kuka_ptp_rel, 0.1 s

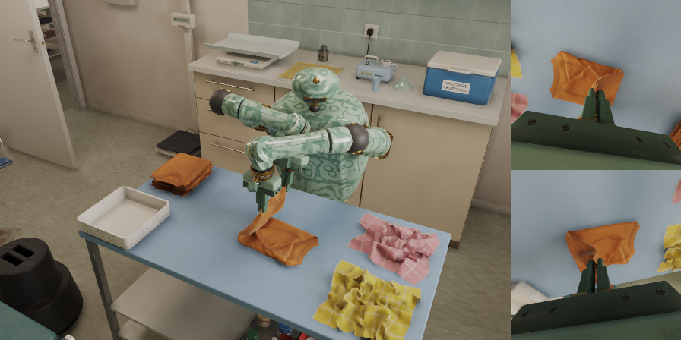R joints 140 6 -96 103 -107 101 -113, 466 40 164, 30 -2 -96, 6 100 0, 5. L joints 137 4 -114 62 -87 106 13, 603 27 165, -1 -1 -100, -7 -100 1, 4. Torso joints 166. Base. Camera 1595 574 1001, -74 -42 -52, -49 87 -2

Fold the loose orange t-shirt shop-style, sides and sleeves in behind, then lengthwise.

R: PTP_REL {A1 -0.03, A2 0.06, A3 -0.02, A4 0.02, A5 -0.01, A6 -0.02, A7 -0.02}
R: GRIP(6.8)
L: PTP_REL {A1 -0.04, A2 -0.09, A3 -0.02, A4 -0.14, A5 0.00, A6 0.04, A7 -0.07}
L: GRIP(0.0)
SET_base({forward 0.1, left 5.2, turn_left 0.00})
